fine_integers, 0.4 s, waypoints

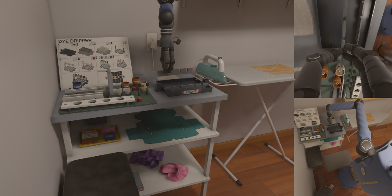R 127 -988 120, 1 9 -100, 9 99 9, 0, tips 0 -12 176, 15 10 178, -15 10 178. Base. Camera 619 -34 402, -34 -86 -39, -93 37 0
12651,-98837,12002,1452,31307,1465,0,0,-1206,17586,1517,1039,17786,-1517,1045,17753,0,0,0

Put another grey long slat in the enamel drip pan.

6994,-97110,8593,1508,31326,1385,21,0,859,16564,1517,-559,17085,-1517,-495,17111,11,13,6
